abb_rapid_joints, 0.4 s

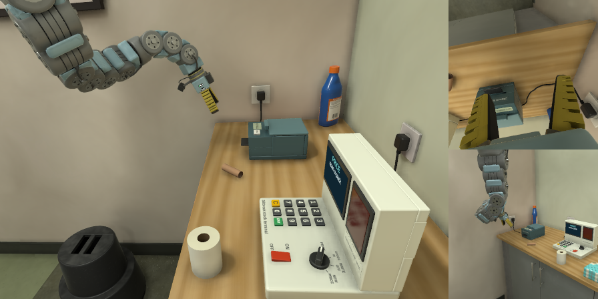R joints -31 6 -26 24 -68 -30 32, 528 355 144, 42 -7 -91, 14 99 -2, 92. Torso joints 505. Base. Camera 421 -677 482, 11 89 -45, 99 -16 -6
MoveAbsJ [-31.3,5.9,-25.9,23.6,-67.8,-30.1,32.5], vmax, fine, tool0;
g_MoveTo 91.9;
Set_torso [505.3];
Set_base [0.0,0.0,0.0];

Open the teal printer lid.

MoveAbsJ [-29.4,4.9,-23.1,25.7,-66.2,-28.2,27.0], vmax, fine, tool0;
Set_base [0.0,-0.1,0.0];
